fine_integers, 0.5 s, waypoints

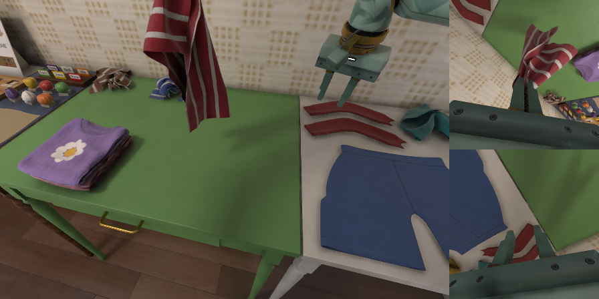R 660 -135 1003, 17 0 -99, 34 94 6, 34. L 592 168 1255, 44 -2 -90, -48 84 -25, 3. Base. Head 12 45. Camera 200 17 1254, 69 15 -71, 21 -98 0
66003,-13460,100259,5165,29281,407,3402,59152,16794,125503,-7542,25903,-1984,329,0,0,0,2093,7865

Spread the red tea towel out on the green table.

65996,-13462,100281,5164,29273,402,3402,50493,16099,122035,-8405,27445,-1351,224,-4,8,3,2090,7851
